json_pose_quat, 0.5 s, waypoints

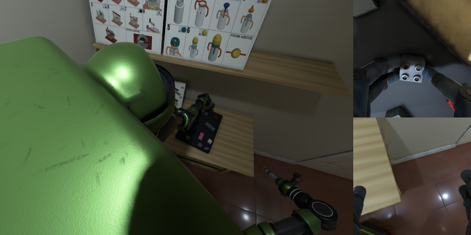R 597 -200 1054, 62 19 -76, 43 -89 13, 126, tips 0 -75 146, 12 74 147, -12 74 147. L 618 423 876, 0 1 -100, 92 -40 0, 26, tips 0 21 144, 12 -21 146, -12 -22 146. Base. Head 58 59. Camera 70 58 1805, 27 43 -86, 85 -53 0
{"right": {"position": [0.597, -0.200, 1.054], "rotation": [0.017, -0.910, -0.229, -0.345], "gripper": 0.126, "thumb": [0.000, -0.075, 0.146], "index": [0.012, 0.074, 0.147], "middle": [-0.012, 0.074, 0.147]}, "left": {"position": [0.618, 0.423, 0.876], "rotation": [0.003, -0.836, -0.548, -0.001], "gripper": 0.026, "thumb": [0.000, 0.021, 0.144], "index": [0.012, -0.021, 0.146], "middle": [-0.012, -0.022, 0.146]}, "base": [0.000, 0.000, 0.000], "head": [1.017, 1.033]}

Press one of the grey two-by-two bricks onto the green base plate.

{"right": {"position": [0.598, -0.201, 1.054], "rotation": [0.017, -0.910, -0.229, -0.346]}, "left": {"position": [0.618, 0.423, 0.908], "rotation": [-0.003, -0.838, -0.545, -0.001], "gripper": 0.011, "thumb": [0.000, -0.001, 0.135], "index": [0.012, -0.001, 0.139], "middle": [-0.012, -0.003, 0.140]}}
